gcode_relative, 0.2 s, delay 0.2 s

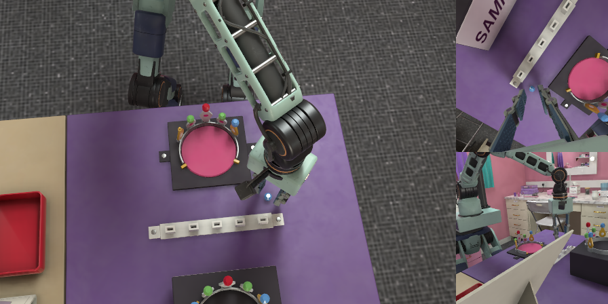R 567 216 48, 0 1 -100, -45 -89 -1, 32. Camera 866 126 947, -38 0 -93, -11 99 4

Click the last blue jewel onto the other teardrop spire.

G91 G1 X-0.1 Y0.1 Z-10.5
